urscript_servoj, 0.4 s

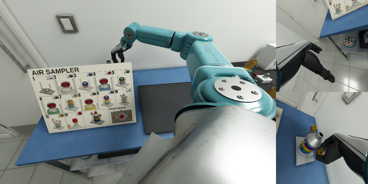R joints 89 71 -80 83 81 -56 9, 571 -464 1000, -1 0 -100, 100 7 -1, 19, tips 15 30 124, 21 64 125, 4 64 125. L joints 5 10 -12 144 0 -107 16, 364 196 892, -6 0 -100, -100 0 6, 96, tips 15 12 123, 21 -106 124, 4 -106 125. Torso joints 304. Base. Head -53 46. Camera 118 -64 1361, 42 -55 -72, -80 -61 0
servoj([1.5553, 1.2328, -1.3989, 1.4478, 1.4195, -0.9741, 0.1647]) # right
rq_move(205) # right
set_thumb([0.015, 0.030, 0.124]) # right
set_index([0.021, 0.064, 0.125]) # right
set_middle([0.004, 0.064, 0.125]) # right
servoj([0.0817, 0.1738, -0.2181, 2.5119, 0.0076, -1.8598, 0.2788]) # left
rq_move(0) # left
set_thumb([0.015, 0.012, 0.123]) # left
set_index([0.021, -0.106, 0.124]) # left
set_middle([0.004, -0.106, 0.125]) # left
set_torso([0.304])
set_base([0.000, 0.000, 0.0000])
set_head([-0.9192, 0.8005])

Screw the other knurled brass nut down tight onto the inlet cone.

servoj([1.6033, 1.1277, -1.4624, 1.5663, 0.9376, -1.3329, 1.1937]) # right
rq_move(246) # right
set_thumb([0.016, 0.044, 0.120]) # right
set_index([0.021, 0.055, 0.122]) # right
set_middle([0.004, 0.059, 0.123]) # right
servoj([0.0810, 0.1737, -0.2186, 2.5105, 0.0070, -1.8579, 0.2790]) # left
